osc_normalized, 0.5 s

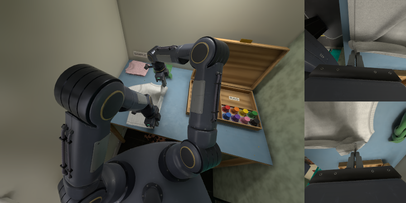R 524 -236 118, -16 -28 -95, 86 -51 0, 4. L 284 -113 55, -16 -27 -95, 86 -50 0, 3. Base. Head -15 57. Camera 40 -19 705, 52 -14 -84, -26 -97 0

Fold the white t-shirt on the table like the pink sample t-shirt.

[0.144, 0.346, -0.189, -0.218, 0.127, 0.010, 0.98, 0.026, 0.138, -0.049, -0.213, 0.117, 0.003, 0.97, 0.000, 0.000, 0.000, 0.000, 0.000]
